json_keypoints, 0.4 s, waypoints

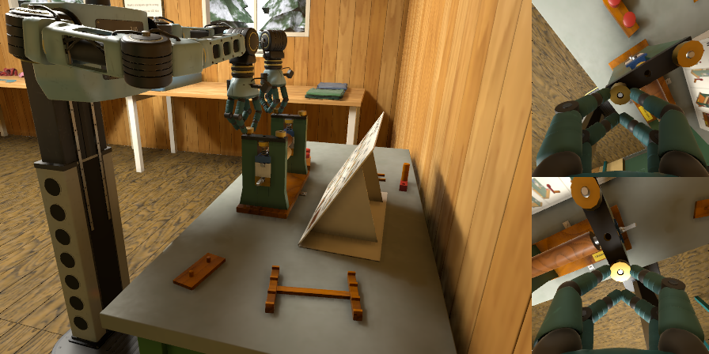R 434 57 246, 0 0 -100, -36 -93 0, 21, tips 19 -18 131, 19 19 131, -19 7 127, -19 -4 127. L 440 334 244, 0 0 -100, 84 -54 0, 20, tips 19 18 131, 19 -18 131, -19 -7 127, -19 5 127. Base. Camera 778 -890 481, -26 90 -36, 96 29 1
{"right": {"points": [434.1, 56.6, 365.6, 441.7, 75.8, 245.6, 427.2, 37.9, 245.5], "thumb": [18.7, -18.1, 131.0], "index": [18.6, 18.7, 131.2], "middle": [-18.6, 6.7, 127.2], "ring": [-18.6, -4.4, 127.0]}, "left": {"points": [440.2, 334.0, 364.5, 457.2, 323.4, 244.5, 423.4, 345.0, 244.5], "thumb": [18.9, 17.9, 130.6], "index": [18.6, -18.4, 130.8], "middle": [-18.6, -6.6, 126.7], "ring": [-18.6, 4.5, 126.8]}, "base": [0.0, 0.0, 0.000]}

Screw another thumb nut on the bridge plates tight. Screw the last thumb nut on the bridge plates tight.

{"right": {"points": [448.9, 69.1, 365.6, 462.7, 71.0, 245.6, 436.2, 68.3, 245.5], "thumb": [19.1, -0.7, 124.1], "index": [18.6, -7.8, 119.1], "middle": [-18.6, -5.9, 120.3], "ring": [-18.6, 7.8, 120.0]}, "left": {"points": [431.2, 350.6, 364.5, 430.0, 337.2, 244.5, 432.8, 363.4, 244.5], "thumb": [18.7, 1.1, 124.0], "index": [18.6, 6.5, 120.0], "middle": [-18.6, 5.5, 121.0], "ring": [-18.6, -7.1, 120.7]}, "base": [-0.2, -0.6, 0.001]}
